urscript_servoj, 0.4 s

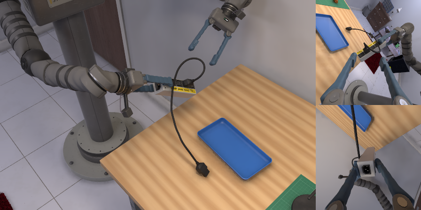R joints 62 4 -29 52 -129 99 33, 688 63 214, 1 85 -52, -60 -41 -69, 44. L joints 59 46 -42 70 -92 89 -48, 668 251 242, 25 -83 -50, -63 -53 57, 78. Camera 1418 -371 986, -61 34 -71, 55 83 -7
servoj([1.0797, 0.0655, -0.4992, 0.9085, -2.2492, 1.7250, 0.5701]) # right
rq_move(164) # right
servoj([1.0316, 0.8114, -0.7301, 1.2213, -1.6031, 1.5510, -0.8375]) # left
rq_move(95) # left

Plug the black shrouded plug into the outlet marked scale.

servoj([1.0153, 0.0856, -0.4569, 0.9129, -2.1360, 1.6866, 0.2844]) # right
rq_move(183) # right
servoj([1.1027, 0.7708, -0.7935, 1.0785, -1.5879, 1.6946, -1.3077]) # left
